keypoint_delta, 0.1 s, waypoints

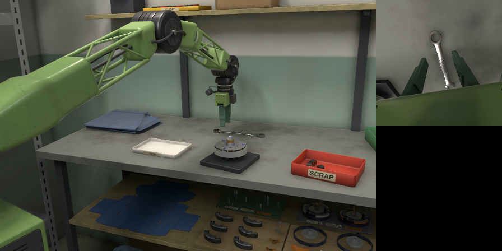R 135 469 1518, 0 100 0, 41 0 91, 55. Base. Camera 511, -1 30 96, 100 4 0

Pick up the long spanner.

R520510492511500525488500474 B500500500
